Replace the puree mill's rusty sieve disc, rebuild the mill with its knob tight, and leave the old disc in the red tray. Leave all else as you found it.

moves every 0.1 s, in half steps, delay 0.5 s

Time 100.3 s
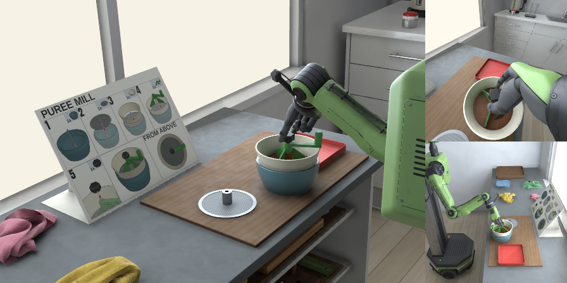C523 R541650613452584525558509581027t515518624i515575625m507543574r490540566e603641540

R501502498503504508500i500496500
Rt500505500i500496500
R502502501t500505500i500496500
R501502503504498502500t500504500i500496500
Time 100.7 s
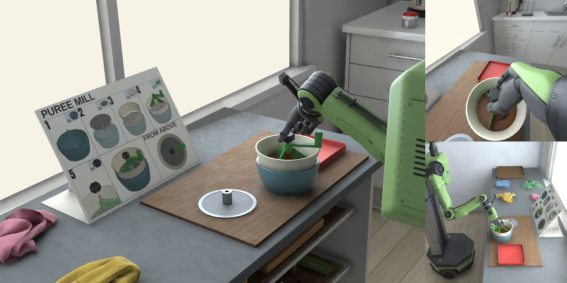C523 R540650613450582527558509581027t515518624i515575625m507543574r490540566e604641540

R499504502503496499500t500504500i500496500
R497500503491494485500t500502500i500496500
R496498505478488466500t500500499i500496500
R492496507472476454500t500502499i500499500
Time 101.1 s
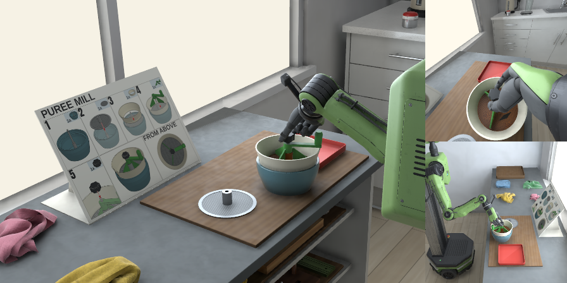C523 R540651613448580529559510580019t515523625i515571625m507543574r490540566e605641539

R490496507473462453500t500510498i501493498m500500499r500500499
R491496505477444450500t501518496i502485496m500500497r500500497
R491498505482428448500t501523493i503480493
R492498503490424454500m500500497r500500497
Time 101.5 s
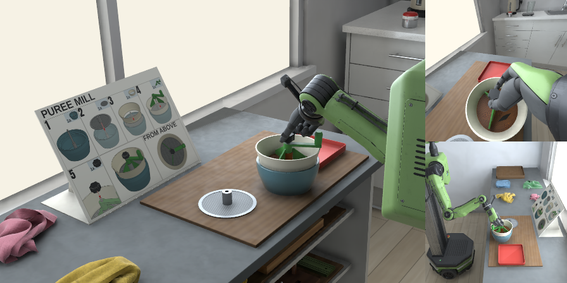C523 R540651614453585524557508582015t515525625i515568625m507543574r490540566e600640541

R495498502498430462500i503480493m500500497r500500497
R497498501499456478500m500500497
Ri503481494m500500497r500500497
hold
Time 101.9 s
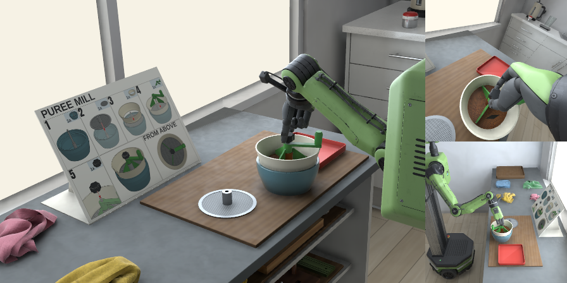C523 R540651614491599493522508597013t516527624i515566625m507544572r490540564e588633547

R502500501m500500497r500501497
hold
R502494501m500500497r500501498
R504488502
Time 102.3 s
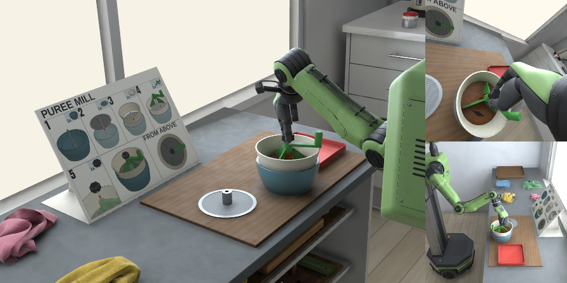C523 R539651614512599492490509599013t516527624i515566625m507544569r490540561e585632547

R504486502m500501498r500501499
R502486501
hold
Ri503479493r500501499
